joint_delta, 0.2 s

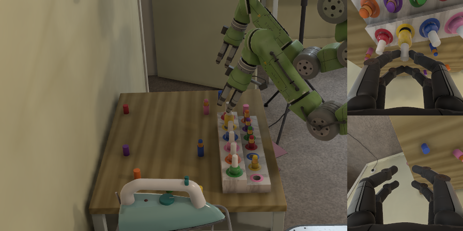R joints 33 -26 77 83 126 148 18, 439 -402 136, 33 -10 -94, 30 95 0, 27, tips 18 -22 147, 18 22 147, -18 21 146, -18 -22 147. L joints -41 -13 63 85 109 145 53, 455 -59 135, 42 -8 -91, 22 98 1, 11, tips 18 12 147, 18 -15 146, -18 -7 144, -18 4 143. Torso joints 656. Base. Camera 530 1343 946, 6 -85 -52, -100 -4 -5

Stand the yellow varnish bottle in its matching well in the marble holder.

R502501495503502495501501t500500500i500500500m500500500r500500499 L500501494503505497503489t500487494i501520491m500511495r500489495 B500500500
